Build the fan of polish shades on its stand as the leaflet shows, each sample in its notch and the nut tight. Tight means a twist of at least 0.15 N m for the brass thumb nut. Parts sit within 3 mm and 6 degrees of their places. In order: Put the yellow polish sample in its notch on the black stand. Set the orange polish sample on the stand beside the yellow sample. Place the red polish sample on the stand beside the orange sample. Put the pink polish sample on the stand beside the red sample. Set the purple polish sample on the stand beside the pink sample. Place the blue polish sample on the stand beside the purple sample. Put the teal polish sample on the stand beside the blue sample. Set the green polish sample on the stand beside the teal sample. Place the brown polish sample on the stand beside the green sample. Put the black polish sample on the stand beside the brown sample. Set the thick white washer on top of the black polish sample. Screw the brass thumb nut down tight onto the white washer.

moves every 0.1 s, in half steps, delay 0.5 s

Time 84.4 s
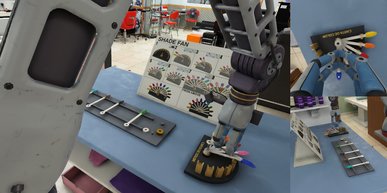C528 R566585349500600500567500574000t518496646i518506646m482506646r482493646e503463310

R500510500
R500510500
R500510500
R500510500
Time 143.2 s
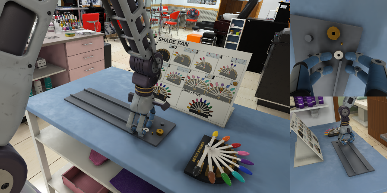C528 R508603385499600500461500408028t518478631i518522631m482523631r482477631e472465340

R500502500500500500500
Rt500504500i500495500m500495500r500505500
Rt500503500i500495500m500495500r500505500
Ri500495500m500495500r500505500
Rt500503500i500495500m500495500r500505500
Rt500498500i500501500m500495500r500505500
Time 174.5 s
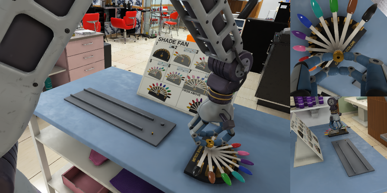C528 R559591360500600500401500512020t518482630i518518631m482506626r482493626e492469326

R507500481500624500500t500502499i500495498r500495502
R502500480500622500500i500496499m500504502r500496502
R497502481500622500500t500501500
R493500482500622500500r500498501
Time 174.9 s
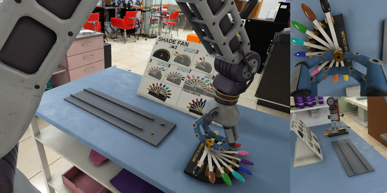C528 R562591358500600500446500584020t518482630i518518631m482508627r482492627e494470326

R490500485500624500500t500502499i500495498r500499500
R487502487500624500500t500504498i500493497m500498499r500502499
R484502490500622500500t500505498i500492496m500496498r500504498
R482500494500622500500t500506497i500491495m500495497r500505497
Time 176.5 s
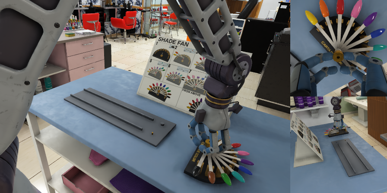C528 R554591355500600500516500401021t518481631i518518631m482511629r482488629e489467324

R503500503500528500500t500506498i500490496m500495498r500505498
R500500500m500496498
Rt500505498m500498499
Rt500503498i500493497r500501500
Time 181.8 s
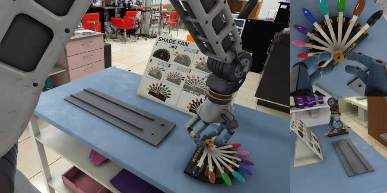C528 R557591360500600500402500478029t518478631i518523631m482522631r482478630e492469326

Rt500507496i500487493m500489494r500511494
R503500500500508500500m500492496r500508496
R508498501500548500500t500508497i500486494m500494498r500506498
R516498500500594500500r500503500
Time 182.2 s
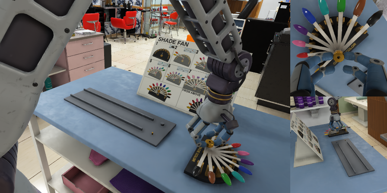C528 R557591360500600500402500478023t518480631i518520631m482517630r482483630e492469326

R517498496500618500500
R518500493500622500500t500507497i500488495m500499501r500500501
R517500489500622500500t500505498i500490497m500502502r500498502
R514500486500622500500t500503498i500492497m500504502r500496502
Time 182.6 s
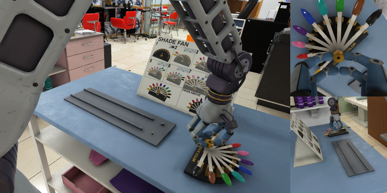C528 R558591360500600500400500492020t518482630i518518630m482507625r482493625e492469327

R510500484500624500500t500502499i500494498m500505502r500495502
R506500482500624500500i500495498m500505502r500495502
R502500480500622500500t500502499m500504502r500496502
R497500481500622500500
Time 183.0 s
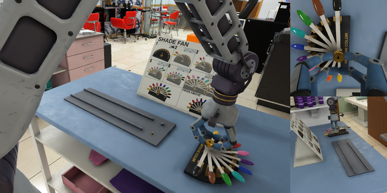C528 R561591359500600500429500570020t518482630i518518631m482507626r482493626e494470326

R493500482500622500500i500494498m500500501r500499500
R490500485500624500500t500504498i500493497m500498499r500502499
R487502487500624500500t500505498i500492496m500496498r500504498
R485502489500622500500t500506498i500491496m500496498r500504498
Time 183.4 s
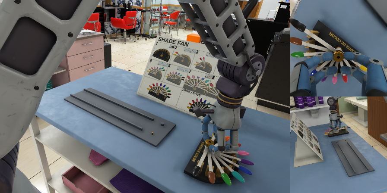C528 R563591355500600500510500600021t518481631i518519631m482513629r482488629e494470324

R484500493500622500500t500506497r500504498
R482500497500624500500m500498499r500502499
R481500503500624500500
R482500507500622500500t500505498i500492497m500501500r500499501
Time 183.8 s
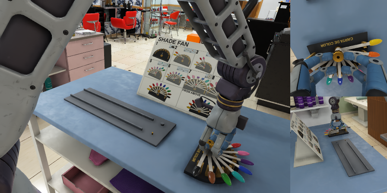C528 R561591352500600500583500555021t518481630i518518631m482512629r482488628e493469323

R485500510501622502500i500493497r500498501
R487500513501624502500t500504498i500494497m500502501r500497501
R492500515500624500500t500503499i500495498m500503502r500497502
R494502518500622500500
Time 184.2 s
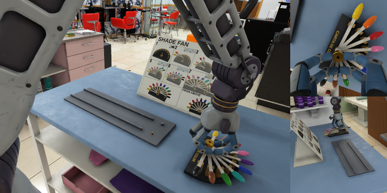C528 R557591352501600500596499471020t518481630i518517631m482509627r482491627e491467322

R498502520500622500500i500496498
R503500519500624500500m500501500r500499500
R507500518498624501500i500495498
R510502515500614500500t500504498m500499499r500500499
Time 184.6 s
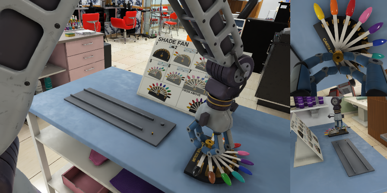C528 R554591354500600500538500407021t518481631i518518631m482511628r482489628e489467323

R508502509500574500500t500505498i500493497r500502499
Rt500505498i500491497m500497499r500503499
Rt500506498i500490496m500497499r500504499
R500500500500500500500t500505498r500502499
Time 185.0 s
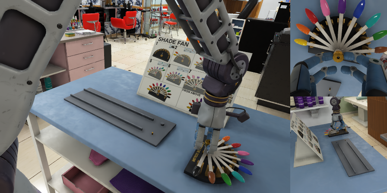C528 R554591358500600500452500412021t518481631i518518631m482513629r482488629e490467325

Ri500491496
Rt500504498i500492497m500501500r500498500
Rt500503499i500495498r500498501
Rt500501499i500498499m500501500r500500501
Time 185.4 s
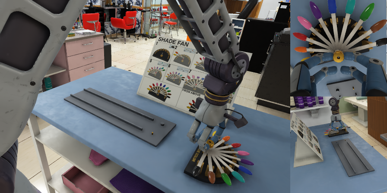C528 R555592359500600500427500432020t518482630i518518631m482510628r482490628e490468326

Rt500499500i500500501r500501500
Ri500501500r500500499
Rt500499500m500501500
Rt500499500i500501499r500498500
Rt500497500i500503499m500503500r500496500
Rt500494499i500506499m500509501r500491501
Rt500496500i500505500m500510502r500490502
Rt500499500i500502500m500509502r500491502
Ri500499500r500494502
Rm500503501
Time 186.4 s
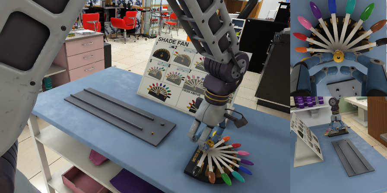C528 R555592359500600500426500432024t518480631i518520631m482511628r482489627e490468326

R499500498500492500500
R495500494500452500500
R493500488500406500500
R494500484500382500500
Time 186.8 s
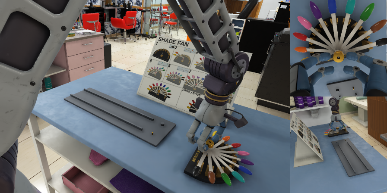C528 R555592359500600500426500432033t518476631i518525630m482521630r482479629e490468326

R496500483500378500500
R499500483500378500500
R503500482500376500500
R509500482500376500500
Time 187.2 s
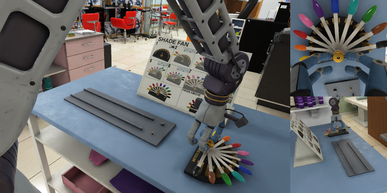C528 R555592358500600500444500417031t518476631i518524630m482523630r482477630e490467325

R511500485500378500500
R514500488500378500500
R516500492500378500500
R519500495500376500500
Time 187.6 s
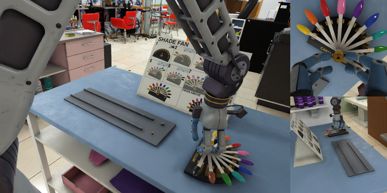C528 R554592355500600500528500404031t518476631i518524630m482523630r482477630e489467323

R518500500500376500500
R517500504500378500500
R516500507500378500500
R515500511500376500500
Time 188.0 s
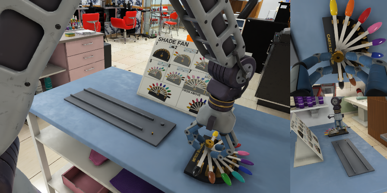C528 R556592352500600500592500461031t518476631i518524630m482523630r482477630e491467322

R513500515500376500500
R508500516499378498500
R506502516499378498500
R501500517500378500500
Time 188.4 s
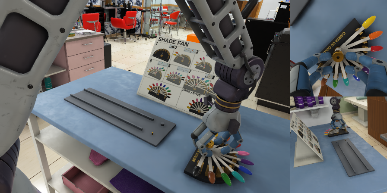C528 R560592352500600500589500546031t518476631i518524630m482523630r482477630e493469323

R497500518500378500500
R491498518500378500500
R488500517500376500500
R486500512500376500500
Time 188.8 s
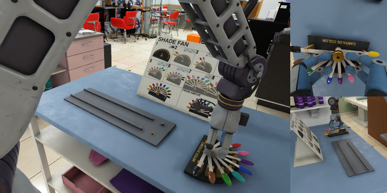C528 R562592355500600500520500598031t518476631i518524630m482523630r482477630e494470325

R484500508500378500500
R483500504500378500500
R484500503500386500500
R489500499500426500500
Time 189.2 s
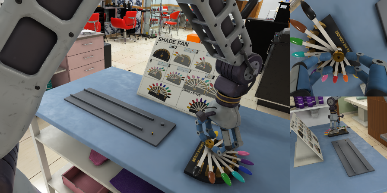C528 R562592359500600500437500577031t518476631i518524630m482523630r482477630e494470326

R494500499
hold
R500500500500500500500
hold
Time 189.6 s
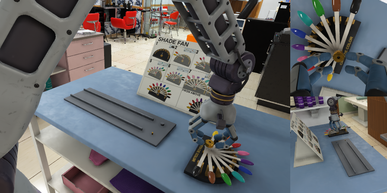C528 R558592360500600500400500500031t518476631i518524630m482523630r482477630e492469326

hold
Rt500503500i500499500m500499500r500501500
Rt500506500i500495500m500495500r500504500
hold
Ri500495500m500495500r500504500
Rt500498499i500495500m500496500r500504500
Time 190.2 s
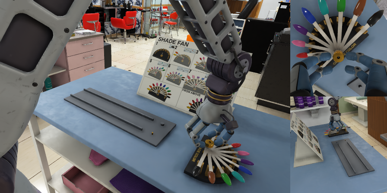C528 R557592360500600500402500478031t518476631i518524630m482523630r482477630e492469326

Rt500499499i500498499m500499500r500501500
Rt500503498i500494497m500495498r500505498
R501500502t500507497i500489494m500491495r500509495
R503500500500508500500t500507497i500488494m500490495r500510495
R508500501500548500500t500508497i500486494m500491496r500509496
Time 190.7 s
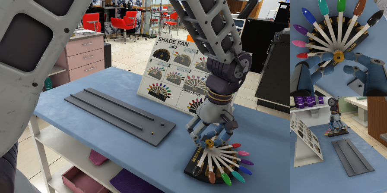C528 R557592360500600500402500478022t518481631i518520631m482518630r482481630e492469326

R516500500500594500500t500509497i500486494
R519500497500618500500i500486494r500503500
R518500493500622500500t500508497i500487495m500499501r500501501
R515500490501622502500t500506497i500489495m500501501r500499501
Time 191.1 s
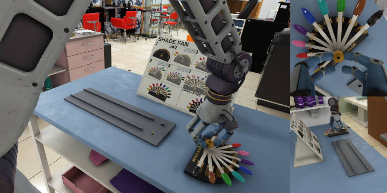C528 R557592360500600500402500479020t518482630i518518630m482511627r482488627e492469326

R513500487501622502500t500504498i500491497m500503502r500497502
R510502484500624500500t500503498i500493497m500504502r500496502
R506502482500624500500i500494498m500505502r500495502
R503500482500622500500t500502499i500495498m500504502r500496502
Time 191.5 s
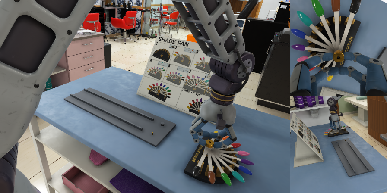C528 R560592360500600500410500543019t518482630i518518630m482506626r482493626e494470326

R499500483500622500500i500496499m500503502r500496502
R493502482500624500500m500502501r500498501
R492502484500624500500t500504499i500495498m500500499r500500499
R487502487500622500500t500505498i500493497m500498499r500502499
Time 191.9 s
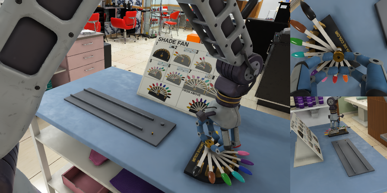C528 R562592357500600500477500597020t518482630i518518631m482509628r482490628e495470325

R484502490498622501500t500506498i500491496m500496498r500504498
R482500494500624500500t500507497i500490496m500495498r500505498
R483502498500624500500i500489495
R483500501500622500500i500490496
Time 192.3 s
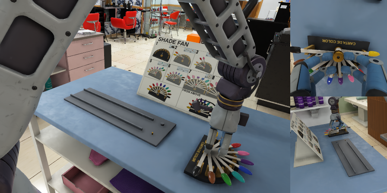C528 R562592353500600500561499579021t518481631i518518631m482513630r482486629e493469323

R484502506500622500500t500506497i500492496m500501500r500500501
R485502510500624500500t500505497i500493497m500502501r500498501
R487502513500624500500t500504498i500495498m500504502r500496502
R490500516500624500500t500503499i500496499m500504502
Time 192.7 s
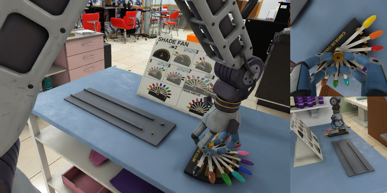C528 R558592351501600500600499503020t518482631i518518631m482509627r482490627e491468322

R494500518500624500500r500496501
R500502518501622502500r500498501
R503502519501622502500i500495498
R507502518500624500500t500505498i500493497m500499499r500502499
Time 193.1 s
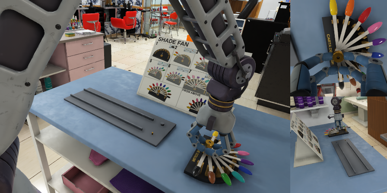C528 R555592353500600500566500425020t518481630i518517631m482509627r482490628e490467323

R508502516500616500500t500506498i500492497m500497499r500503499
R508502509500574500500i500491496m500496498r500504498
hold
R501500502500504500500m500499499r500501499
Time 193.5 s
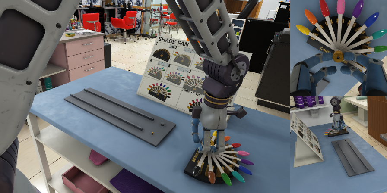C528 R554592356500600500484500401021t518481630i518518631m482512629r482487629e490467325

R500500500i500492497m500501500r500499500
Rt500503499i500494498m500501501
Rt500501499i500498499r500500501
Rt500500499i500500499m500499500r500501500
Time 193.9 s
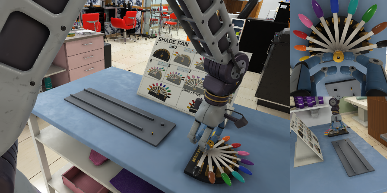C528 R555592359500600500426500432020t518482630i518518631m482509628r482489628e490468326

Rt500499500i500501500m500500499r500500499
Rt500499500m500501500r500499500
Rt500499500i500501500m500502500r500498500
Rt500497500i500503500m500504500r500496500
Rt500493501i500506500m500509501r500491501
Rt500496500m500511502r500490502
Rt500499500i500502500
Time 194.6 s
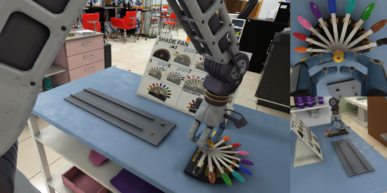C528 R555592359500600500426500432024t518480631i518520631m482510628r482489628e490468326

Ri500499499m500506502r500495502
hold
R500500500500492500500t500501500
R496500495500452500500i500499500
R493500488500408500500
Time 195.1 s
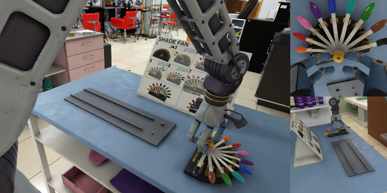C528 R555592359500600500426500432034t518475631i518525631m482520629r482480629e490468326

R492500484500384500500
R495500481500378500500
R499500483500376500500
R503500482500378500500
